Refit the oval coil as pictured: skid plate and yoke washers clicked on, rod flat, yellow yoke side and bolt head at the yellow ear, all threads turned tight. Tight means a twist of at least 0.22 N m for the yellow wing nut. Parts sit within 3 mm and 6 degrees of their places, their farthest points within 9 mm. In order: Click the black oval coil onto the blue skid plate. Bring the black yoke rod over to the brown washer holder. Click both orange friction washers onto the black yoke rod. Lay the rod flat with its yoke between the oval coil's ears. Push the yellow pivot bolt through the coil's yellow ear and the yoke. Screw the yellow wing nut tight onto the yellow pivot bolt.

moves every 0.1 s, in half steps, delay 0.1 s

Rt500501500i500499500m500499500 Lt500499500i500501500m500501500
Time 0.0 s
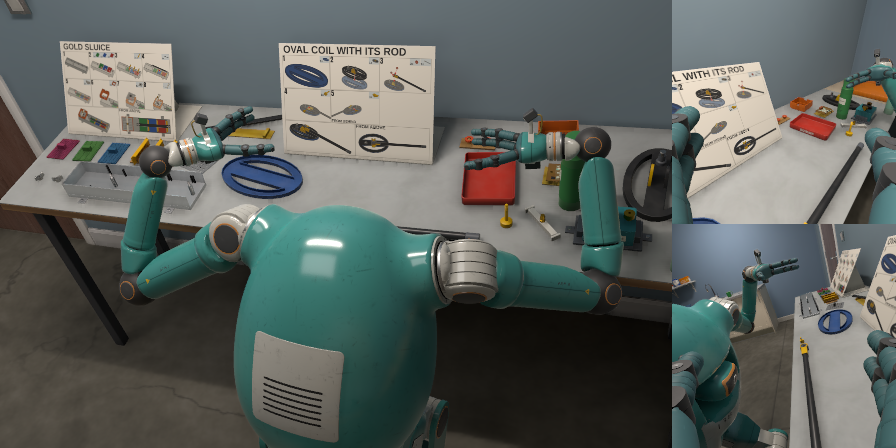C544 R533745543403507522523526594126t500425646i512574647m488574647e584797481 L415734572592509539539502408126t500575645i512426647m488426647e336791518

R498498505499500498500t500509500i500491500m500491500 L500498500498498501500t500491500i500509500m500509500
R498494514500502496500t500512500i500488500m500488500 L502496499495496503500t500488500i500512500m500512500
R495490531499504489500t500511500i500489500m500489500 L503492501488490508500t500489500i500511500m500511500
R490484549496506482500t500508499i500490499m500490499 L503488501483482510500t500492500i500511500m500511500
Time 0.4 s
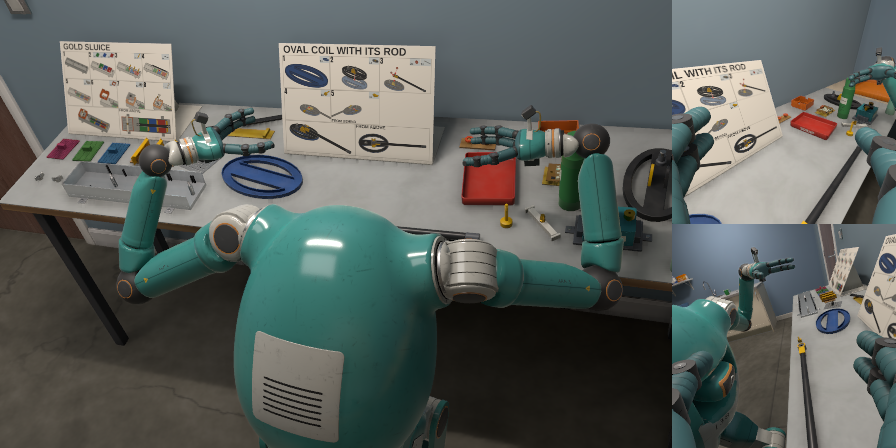C544 R532744547403511523525525594108t500436646i512562647m488562647e586794484 L415734572590513542542498409109t500564646i512438647m488438647e333787517

R486476569495508476500t500506500i500489500m500489500 L503484501478480515500t500493500i500511500m500511500
R484472583495510471500t500506500i500489500m500489500 L505482502476478515500t500494500i500511500m500511500
R491472590492512468500t500506500i500488500m500488500 L506482504476478515500t500494500i500511500m500511500
R504474589492518468500t500507500i500489500m500489500 L505484502475478514500t500494500i500511500m500511500
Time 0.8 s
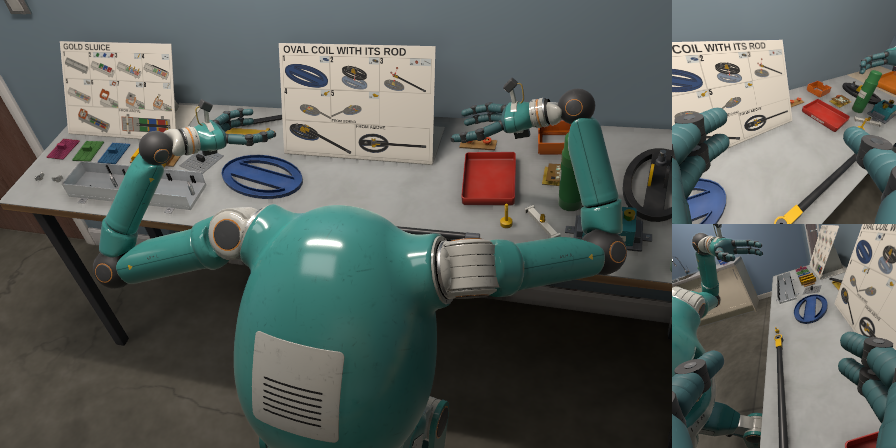C544 R529739564409532528536523591088t500444646i512549647m488549647e589777498 L415730573580531552557489419089t500556646i512450647m488450647e327767517

R518476582493522470500t500508500i500489500m500489500 L505486502477478513500t500493500i500511500m500511500
R532482573492526473500t500508500i500495500m500495500e499456522 L505488502477476513500t500492500i500511500m500511500e495414513
R542486566493530475500t500509500i500495500m500495500e498440525 L505490502475476514500t500491500i500510500m500510500e500414520
R549492559492530477500t500509500e501440515 L504492503476478515500t500491500i500505500m500505500e509420529
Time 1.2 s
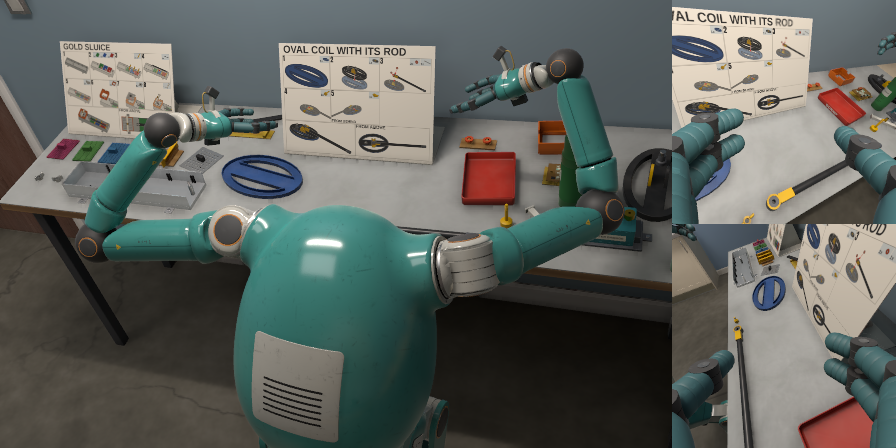C544 R535736580424551541556518581069t500453646i512540647m488540647e589761507 L416728574566548558572482433067t500547646i512463647m488463647e326749520

R558496552491532480500t500498500i500499500m500499500 L504494503476478515500t500491500i500504500m500504500
R563504545492532482500t500507499i500491499m500491499 L506498504476478515500t500491500
R572510537491532485500t500504500i500499500m500499500 L506500504476478515500t500497499i500505499m500505499e527446567
R582518528489532485500 L504502505475478514500t500487497i500512497m500512497e536456576
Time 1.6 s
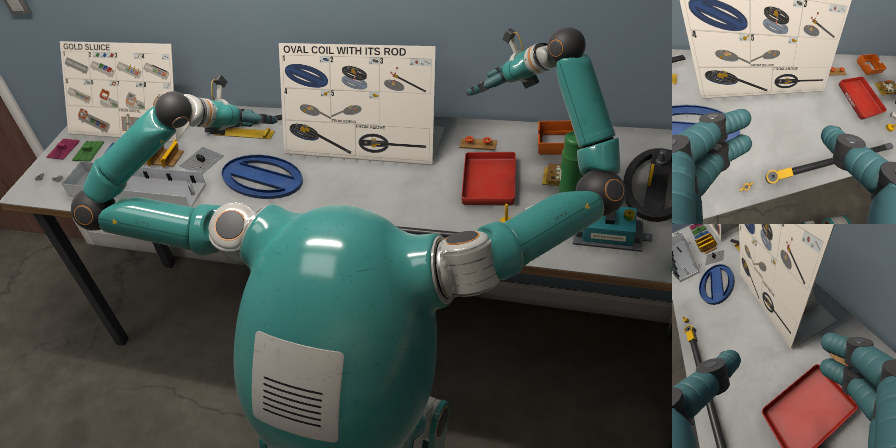C544 R550736591443563552575514564057t500460645i512534646m488534646e590752508 L416727575549565557584480450053t500537646i512467647m488467647e329734531

R589526520488534488500 L504504505476476515500t500495499i500503499m500503499e539462579
R594534511487534491500t500501500 L504506505476476515500t500499501i500497501m500497501
R597538503486534493500 L504508505476476515500t500503501
R598540501486534493500 L504510505475478516500
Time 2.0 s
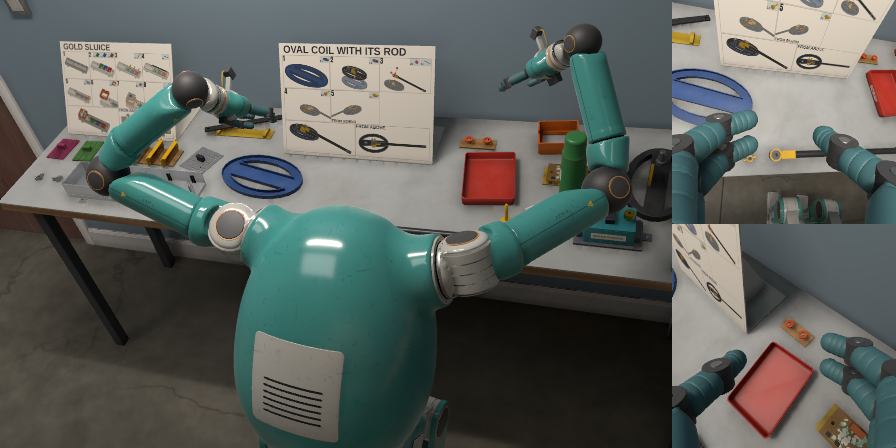C544 R570744595462572557590514542059t500461646i512537647m488537647e592749504 L417729575532580551594482470048t500533646i512469647m488469647e338726546

R595542495488532493500 L504514505475478516500i500498500m500498500
R594544489486532493500 L504516505476476515500
R593546483486532493500 L504514505478478515500
R590548475486530493500 L504514505478480515500
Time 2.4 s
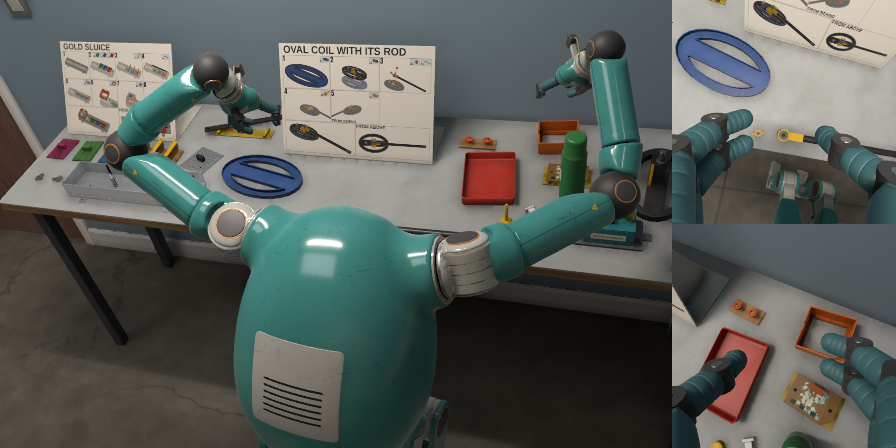C544 R592753593479580557598512518059t500461646i512537647m488537647e594749499 L417732576515591540599489489050t500534645i512467647m488467647e348721557

R585550469484530494500 L504512505482482513500e530482521
R584550463485528496500 L502508504487488510500e516482506
R581550456485526496500 L499502503494492505500e505488497
R579552452485526496500
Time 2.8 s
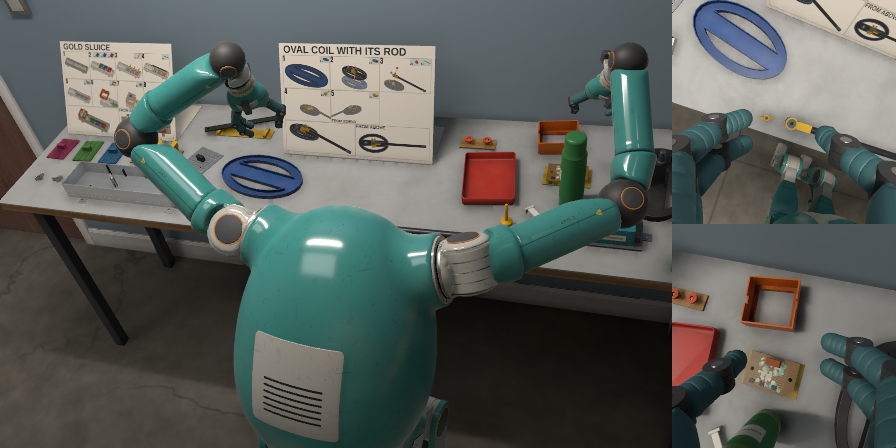C544 R611764585494586550599510496059t500461646i512537647m488537647e596750493 L417734577505595531600495499050t500534645i512467647m488467647e352718560

R576554451485526496500 L500500500
R575554454485526496500e507498477
R577552453485526496500
R575550454485526496500
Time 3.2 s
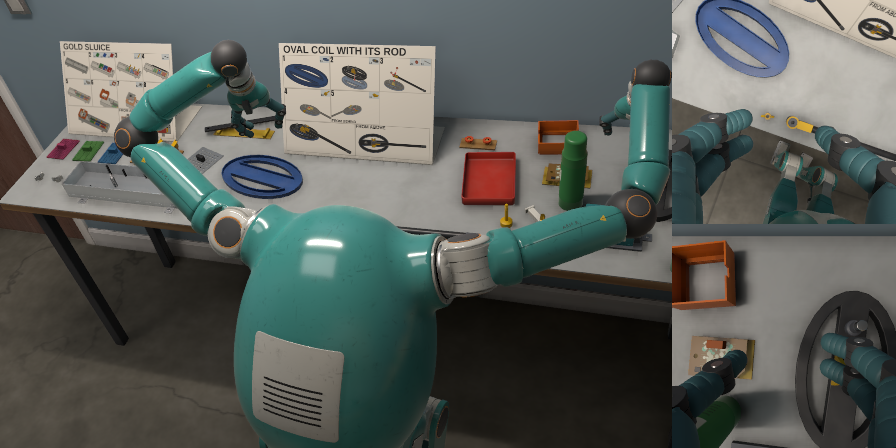C544 R628776575505592540597506476059t500461646i512537647m488537647e597750487 L417734577505595530600495500050t500534645i512467647m488467647e352718560

R566548458485524496500
R556540465488520497500
R539528475492514497500
R525518484495508498500
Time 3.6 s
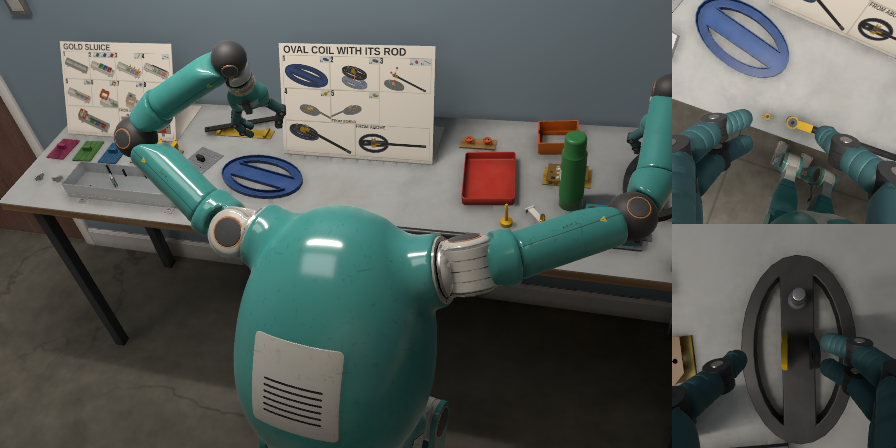C544 R641785567512594531592501461059t500461646i512537647m488537647e598751487 L417734577505595530600495500050t500534645i512467647m488467647e352718560

R514508491
hold
hold
R500500500
R496508497
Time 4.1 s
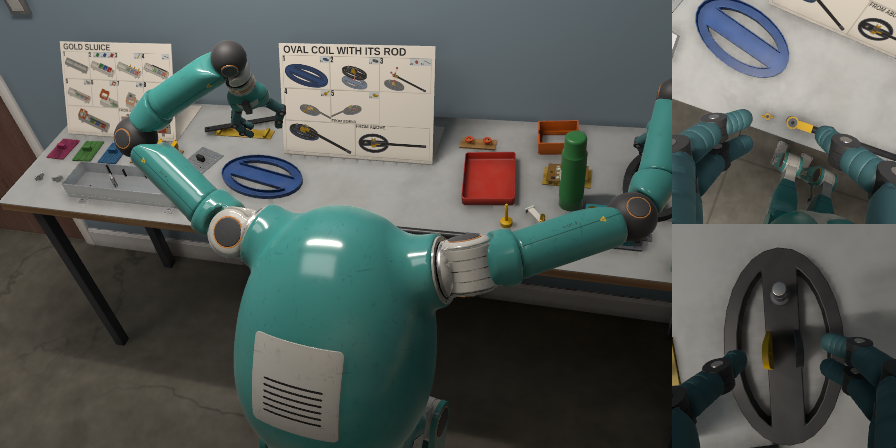C544 R642786566513595529592500460059t500461646i512537647m488537647e597752487 L417734577505595530600495500050t500534645i512467647m488467647e352718560

R495516494
R495526494
R496532495502498499500
R497536499
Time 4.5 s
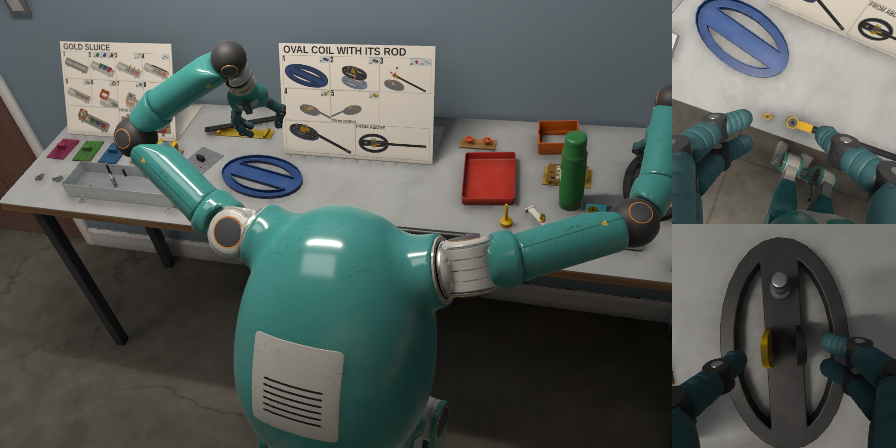C544 R641791564513595530592500460059t500461646i512537647m488537647e598754484 L417734577505595530600495500050t500534645i512467647m488467647e352718560

R502532504
R503526505
R503520505
hold
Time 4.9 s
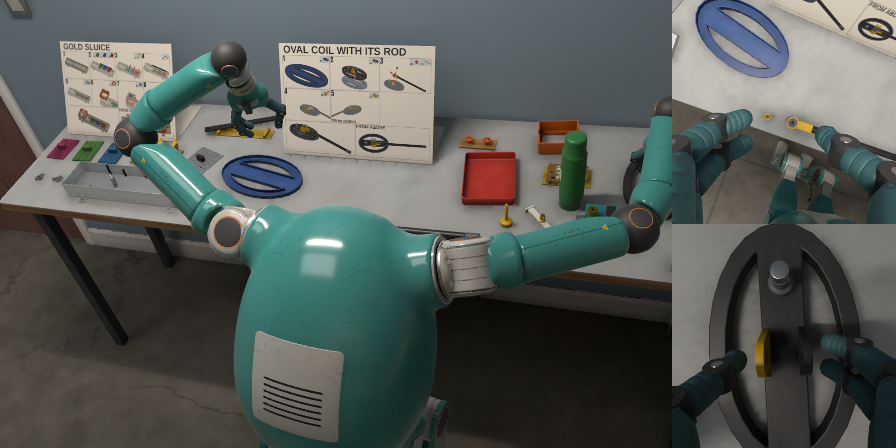C544 R642797565513595530592500461059t500461646i512537647m488537647e598757484 L417734577505595530600495500050t500534645i512467647m488467647e352718560

R500504500
R500500500
hold
hold
hold
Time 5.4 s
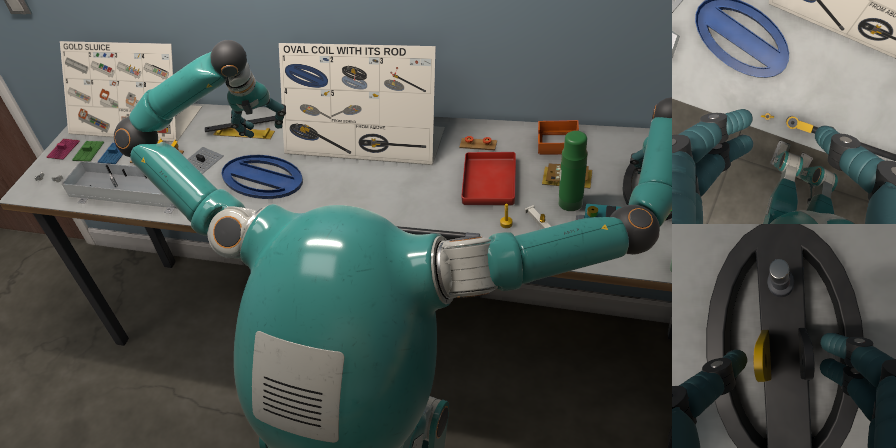C544 R642798565513595530592500461059t500461646i512537647m488537647e598757484 L417734577505595530600495500050t500534645i512467647m488467647e352718560

Rt500505500i500495500m500495500
hold
Rt500505500i500495500m500495500
Rt500505500i500495500m500495500
Rt500505500i500495500m500495500
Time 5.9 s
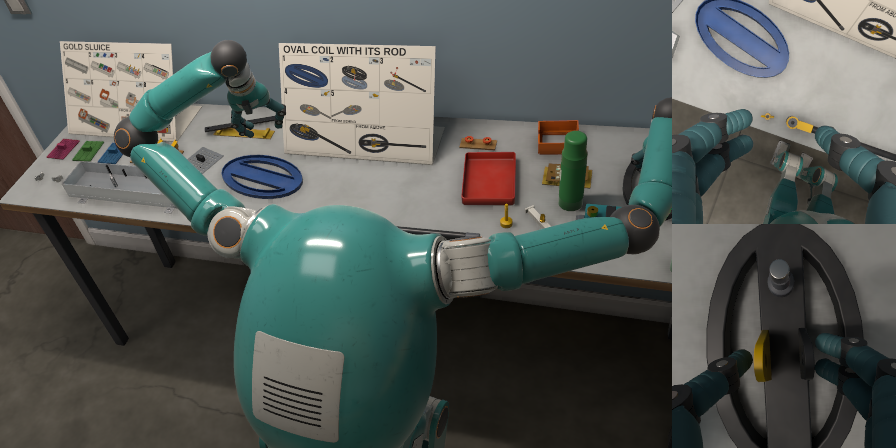C544 R642798565513595530592500461048t500467646i512532647m488532647e598757484 L417734577505595530600495500050t500534645i512467647m488467647e352718560

Rt500506500i500494500m500494500
Rt500506500i500494500m500494500
Rt500506500i500494500m500494500
Rt500502499i500499499m500499499
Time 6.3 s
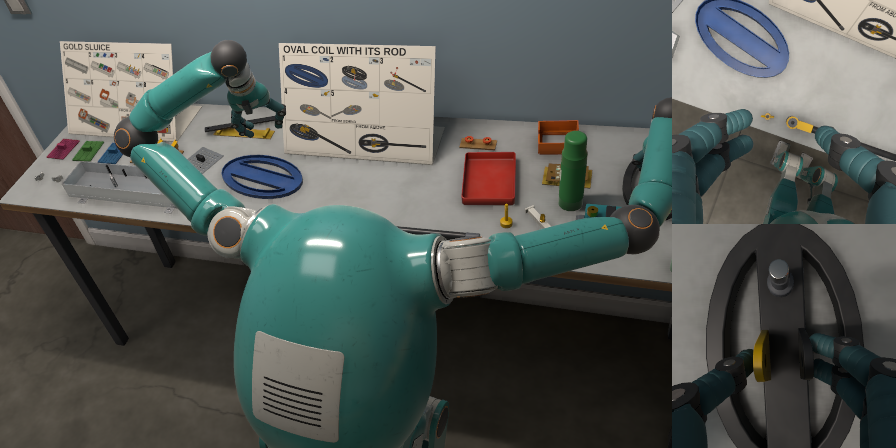C544 R642798565513595530592500461036t500473646i512526647m488526647e598757484 L417734577505595530600495500050t500534645i512467647m488467647e352718560

Rt500513496i500490497m500490497
Rt500525490i500481494m500481494
Rt500533485i500475491m500475491
Rt500531486
Rt500531486i500475491m500475491
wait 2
R500490500
R500478500
R500462500
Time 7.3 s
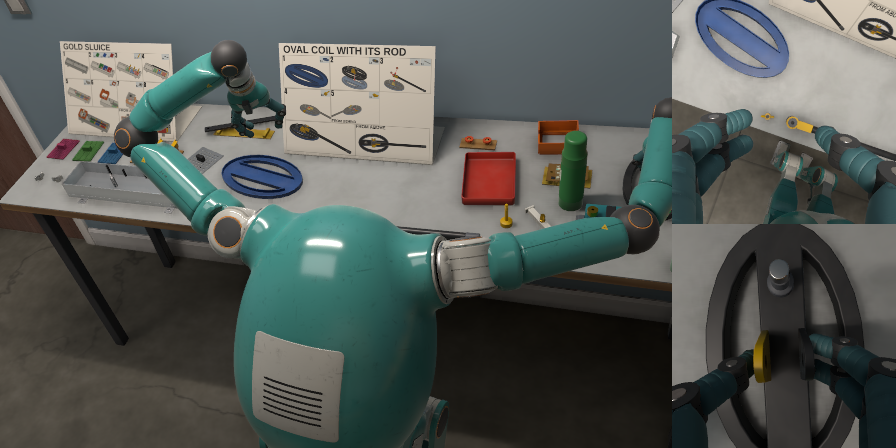C544 R642797565513595530592500461034t500474645i512526646m488526646e598756484 L417734577505595530600495500050t500534645i512467647m488467647e352718560

R500452500
R499444498
R499442498
R500432500
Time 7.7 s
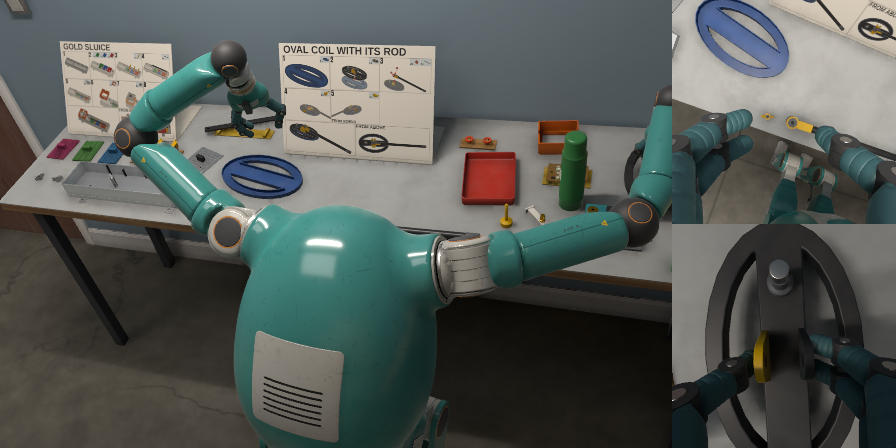C544 R642786565513595530592500461034t500474645i512526646m488526646e598752486 L417734577505595530600495500050t500534645i512467647m488467647e352718560

R498422501e495460518
R498408501e491454524
R499398498e489448534
R498394501e481442540
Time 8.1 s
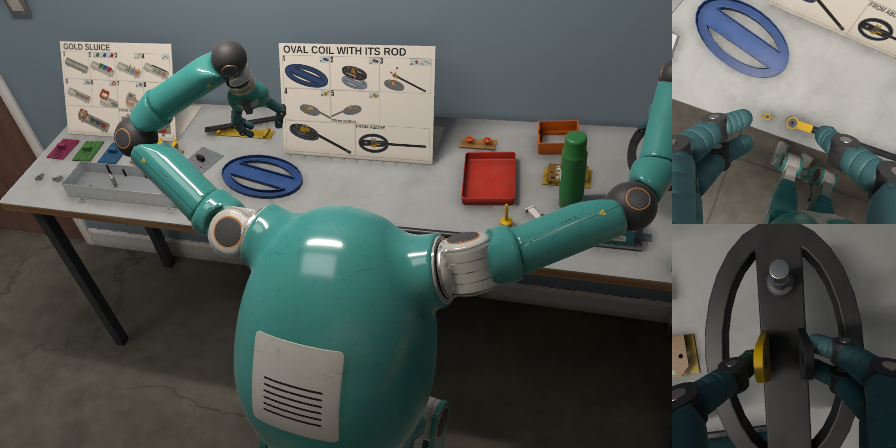C544 R642768565513594530592500461034t500474645i512526646m488526646e596742492 L417734577505595531600495500050t500534645i512467647m488467647e352718560

R497394499
R492396497
R486398493
R471400485
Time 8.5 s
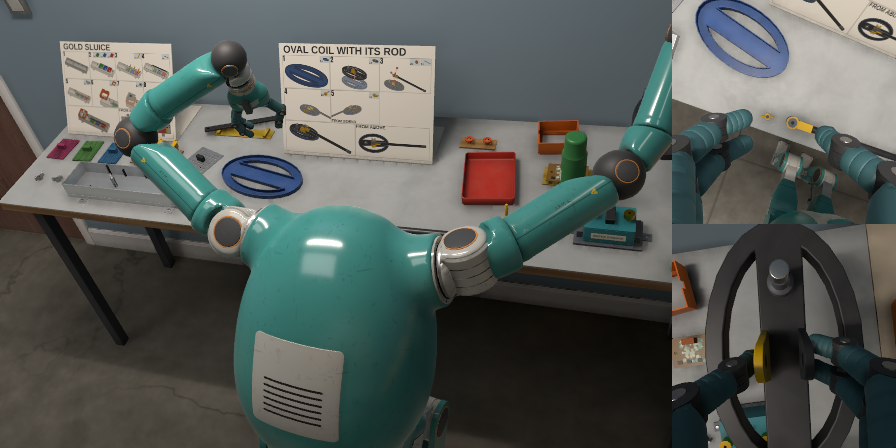C544 R641746565513595530592500461034t500474645i512526646m488526646e590728500 L417734577505595530600495500050t500534645i512467647m488467647e352718560

R456408476
R443422467e504478465
R430440460e514482436
R418460452e518486412
